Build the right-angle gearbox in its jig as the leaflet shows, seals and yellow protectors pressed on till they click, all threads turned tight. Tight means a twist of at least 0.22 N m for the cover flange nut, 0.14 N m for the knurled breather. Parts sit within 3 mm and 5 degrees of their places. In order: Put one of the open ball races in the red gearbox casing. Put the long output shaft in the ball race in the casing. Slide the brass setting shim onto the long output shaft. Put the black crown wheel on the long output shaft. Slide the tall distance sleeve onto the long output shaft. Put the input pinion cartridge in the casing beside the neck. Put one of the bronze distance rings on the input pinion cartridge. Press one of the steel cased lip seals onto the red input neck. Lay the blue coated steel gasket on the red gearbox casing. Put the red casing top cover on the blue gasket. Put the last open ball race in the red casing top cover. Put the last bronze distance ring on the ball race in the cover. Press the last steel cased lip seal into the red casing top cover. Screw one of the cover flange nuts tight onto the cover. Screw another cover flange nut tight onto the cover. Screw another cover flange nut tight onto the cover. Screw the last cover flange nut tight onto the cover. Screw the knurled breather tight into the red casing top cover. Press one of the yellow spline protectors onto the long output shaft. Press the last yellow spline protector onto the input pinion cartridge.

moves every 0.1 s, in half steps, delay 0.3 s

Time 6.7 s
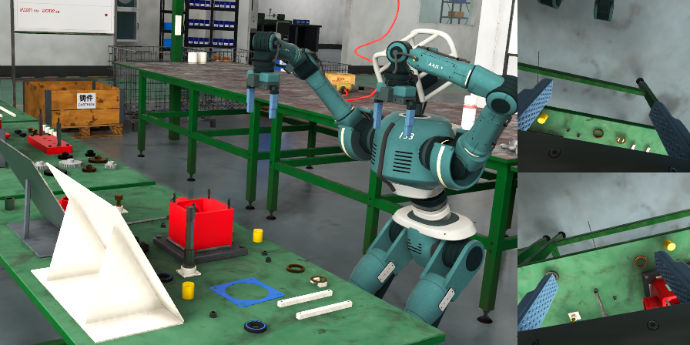C513 R509583790501600500555500416110e544548853 L598583737500600499555499417110e664550707

hold
R500496500 L500496500
R500482500e500482500 L500482500e500482500
R500466500e500464500 L500466500e500464500
R500452500e500454500 L500452500e500454500
R500446500e501454496 L500446500e499454502
R500448500e501456496 L500448500e499454502
R500454500e502458500 L500454500e500456500
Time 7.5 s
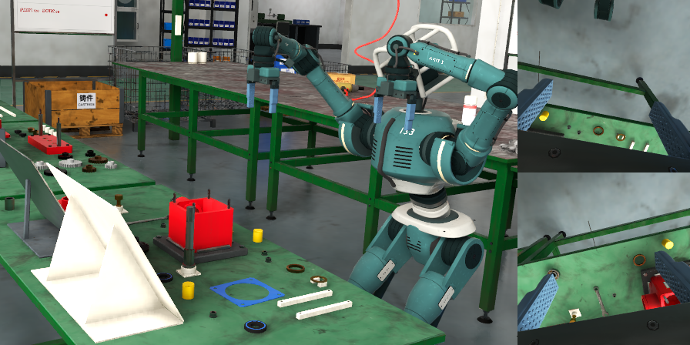C513 R509578790501600500555500416110e544544853 L598578737500600499555499417110e664546708

R500460500e500458502 L500460500e500458500
R500460500e500458502 L500462500e500458500
R500464500e499460502 L500466500e501460498
R500476500e497464505 L500476500e501466496
L500490500
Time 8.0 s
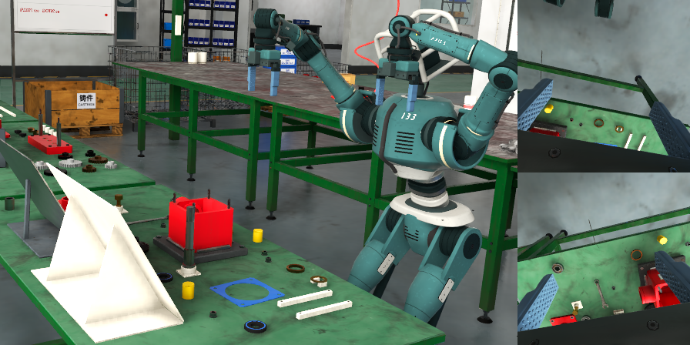C513 R509564790501600501555500416110e544531852 L598564737500600499555499417110e664532708

hold
hold
hold
hold
B501499500
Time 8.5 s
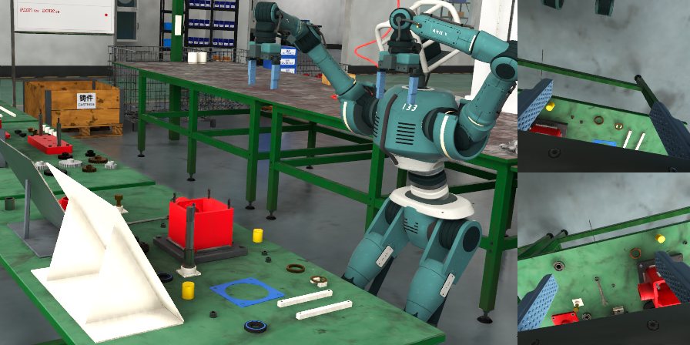C513 R509562790501600501555500416110e544526853 L598561737500600499555499417110e664528707

B507496500
B516491501
B527485501
B536480501
B544476501
B550472501
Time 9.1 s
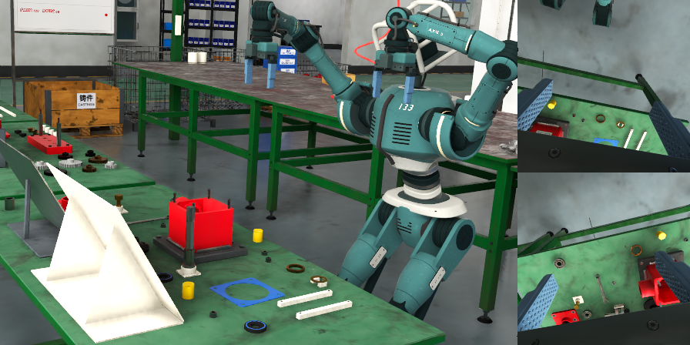C513 R503561789500600501555500417110e537526853 L592561736500600499555500417110e657528707

B555469502
B559467502
B560466502
B559467501
B558468502
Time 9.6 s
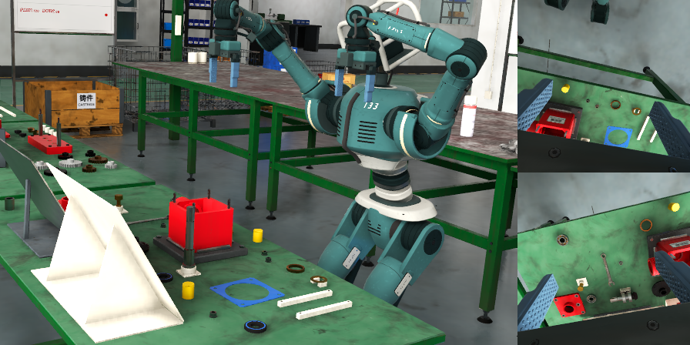C513 R472561786500600500556500417110e506526850 L561561734500600499556499417110e627528705

B554470502
B548473502
B542477501
B535481501
B525486500
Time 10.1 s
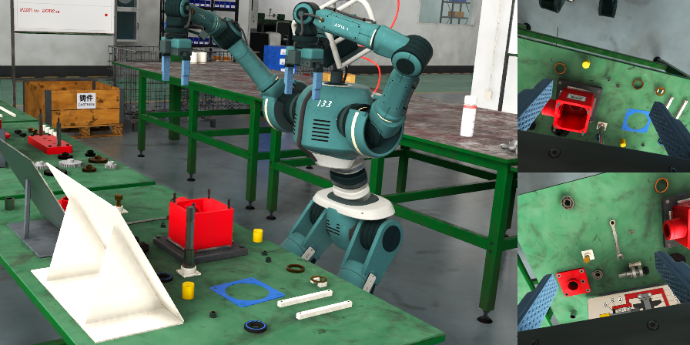C513 R438562783501600501556500417110e472526847 L527561731500600499556499417110e594528703

B515491500
hold
hold
hold
hold
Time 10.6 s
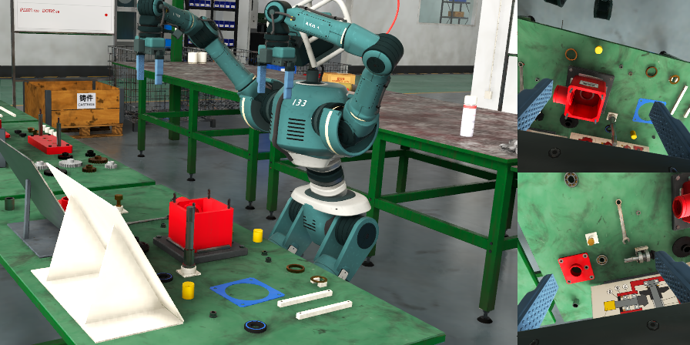C513 R425562782501600501556500417110e458526845 L514561730500600499556499417110e581528701

hold
R504514507500502500460e491508516 L498510490
R510530516500506500460e483514535 L497522478
R515558529500510500460 L491540461
R522580542500514500465 L487556445
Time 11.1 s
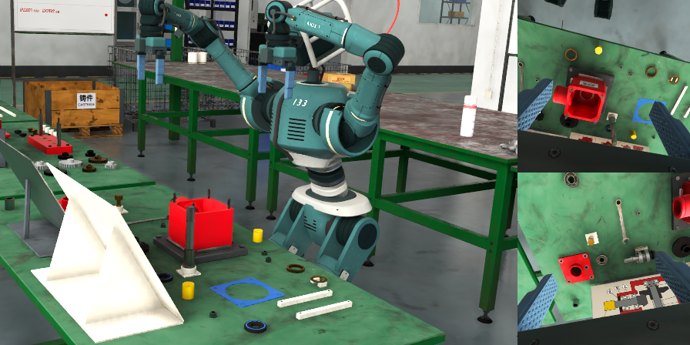C513 R426562782500600501556500417107e458527847 L515562729500600499556499417110e582528701

R528598551500518498500e478536583 L486572429
R531606554500520498500e476548582 L486580421
R532612556500520498500e473558578 L483582420
R532614556500520498500e474566574 L483584418500502500500
R531612554500520500500e479568567 L483584418
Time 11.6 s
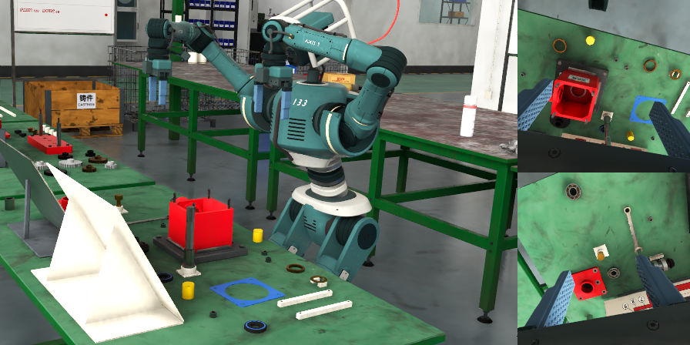C513 R431584793500600500544500410063e453534865 L512578714500600500556499417110e583538693

R531614552500520500500e483572559 L483582420500500502500
R531614552500520500500e486576555 L485576426
R528616551501520498500e488582552 L487564435
R525616547500520498500e494578546 L489546453
R525616544500520500500e499574539 L493530469e495526489
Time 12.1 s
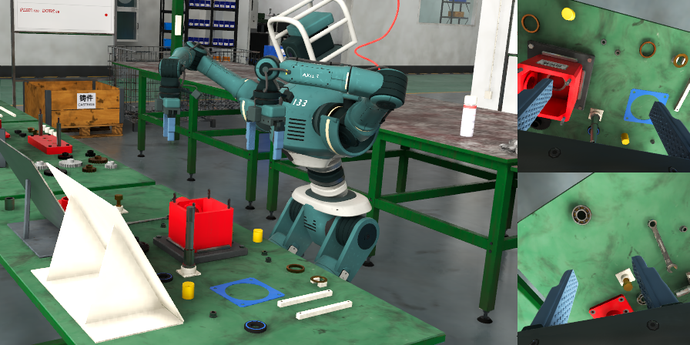C513 R438611806500600500528500404063e448548879 L509598695500600500556500417110e583547687

R521608536500518500500e501564529 L497514486
R515596527500516500500e500556518 L499504494
R508570517500512500500e498540511
R504544509500506500500
R500520502
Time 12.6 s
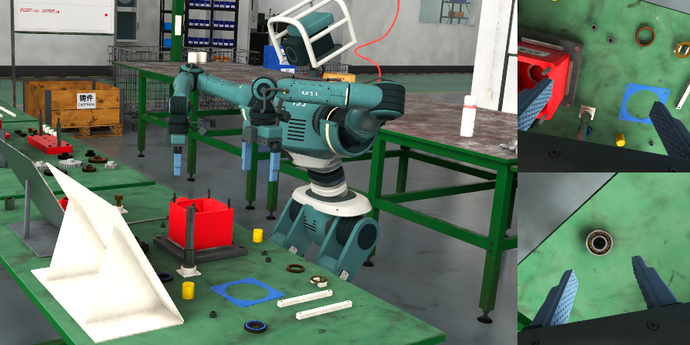C513 R444643818500600500509500400063e446571891 L507607686500600500556500417110e583554684

hold
hold
R500498500
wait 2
R500510500
R500524498
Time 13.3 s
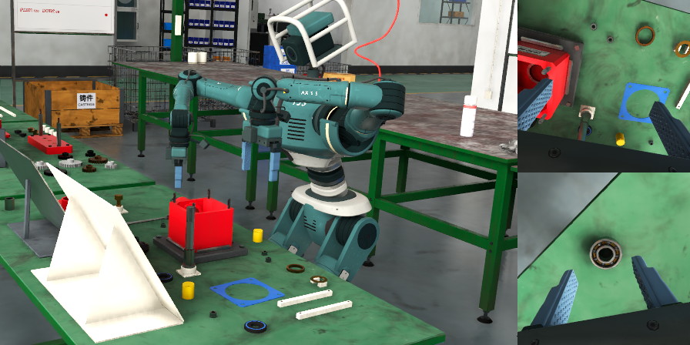C513 R445649819500600500507500400063e446574891 L507607686500600500556500417110e583554684

R500544498
R499558496500502500500e489524486
R500552498e491528488
R500536498
R500516500
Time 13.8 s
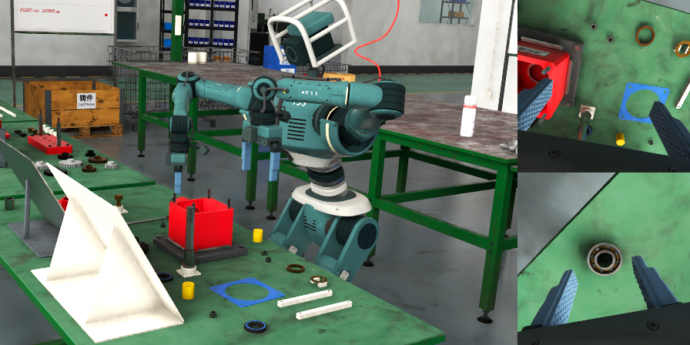C513 R444657818500600500506500400063e444577889 L507607686500600500556500417110e583554684

R500506500
hold
hold
R500500500500500500460
R500500500500500500460
R500500500500500500460
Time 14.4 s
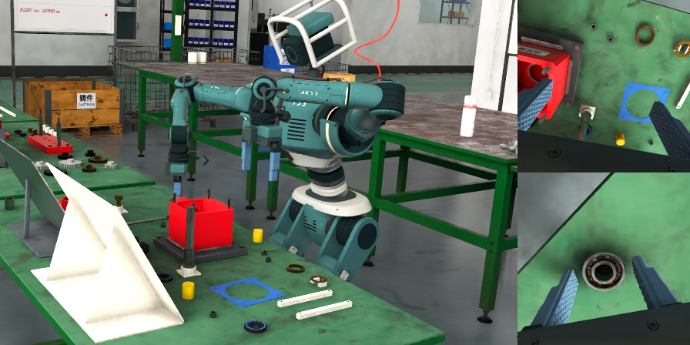C513 R444662818500600500506500400063e443579888 L507607686500600500556500417110e583554684

R500500500500500500460
R500500502500500500490
R500500502500500500490
R500498500500500500490
R500488500
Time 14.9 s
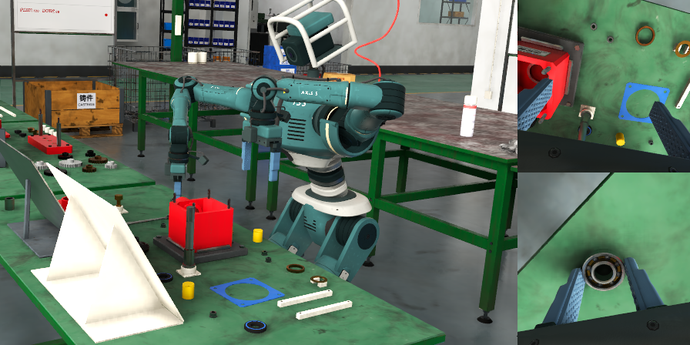C513 R444662818500600500506500400046e443579888 L507607686500600500556500417110e583554684

R500472500
R496448501500504500500
R492424502500508500500
R486402503500510500500
R483390506500510500500
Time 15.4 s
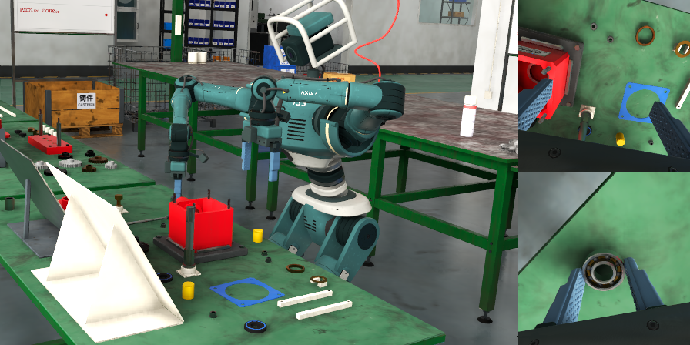C513 R444658818500600500506500400046e445578890 L507607686500600500556500417110e583554684

R477386507502512500500e514468515
R475386508502512500500e510468508
R475396508500512500500e509472504
R478412509500510500500
R483436508
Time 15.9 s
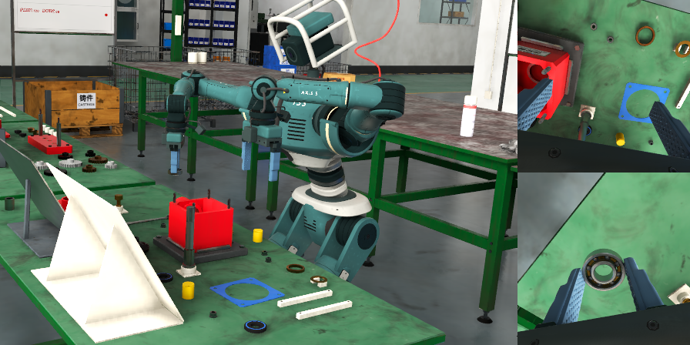C513 R440631820500600500496500400046e448571895 L507607686500600500556500417110e583554684

R489458505502504500500
R494480501
hold
hold
hold
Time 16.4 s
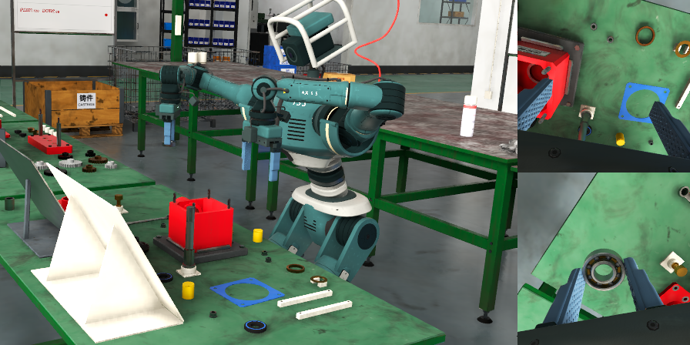C513 R436613822500600500489500401046e449568895 L507607686500600500556500417110e583554684

hold
hold
R502500500
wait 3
B500502504
B501507517
B503513534
B504520550
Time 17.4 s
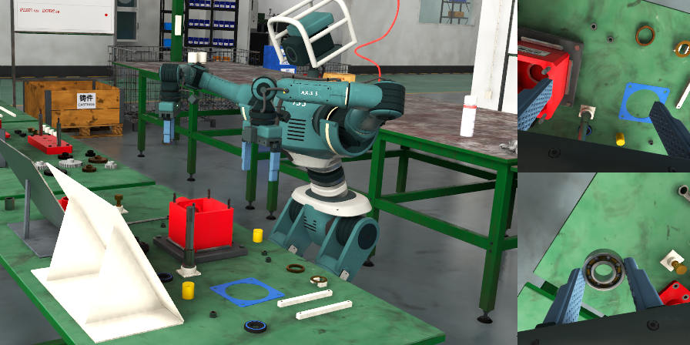C513 R436613821500600500490500401046e449567894 L507607685500600500556500417110e583554684

L501502498 B505524561
B505527567
B506526567
B505524561
B504519550
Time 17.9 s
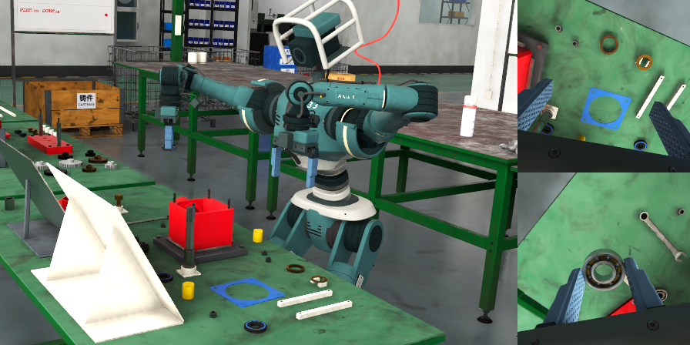C513 R440613790500600501508501400046e440567864 L535607670500600500570500429110e610554682

R499500502498500500500 B503514534
B502506517
B502503511
B504506520
B508513538
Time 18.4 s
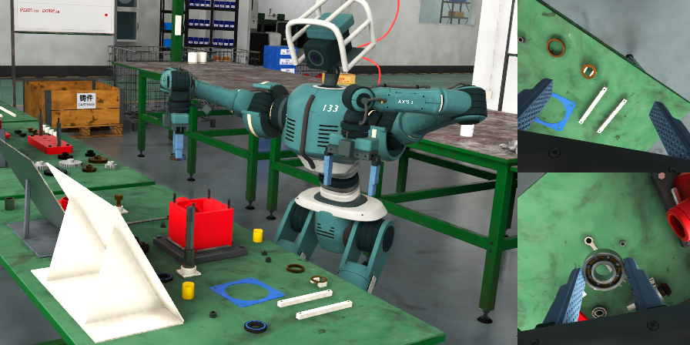C513 R449613763500600500524500403046e437568837 L562607660500600500581500441110e634554684

B512518554
B514522564
B514523568
B513523567
B512520559
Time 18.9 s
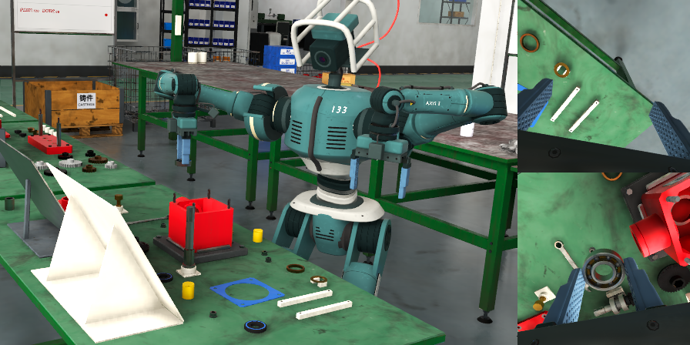C513 R457613739500600500538500407046e435568811 L584607653500600500588500453110e652554688

B510515547
B507509531
B503504514
hold
hold
